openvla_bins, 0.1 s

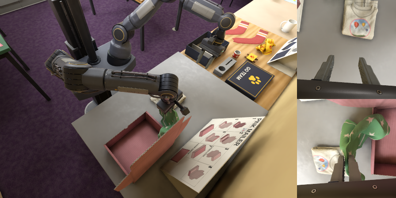R 104 43 736, 17 39 91, -71 69 -16, 8. L 294 -192 853, -26 71 65, -69 -61 39, 48. Base. Camera 832, 2 -55 -83

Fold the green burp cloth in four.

128 128 128 128 128 128 11 128 128 128 128 128 128 112 128 128 128
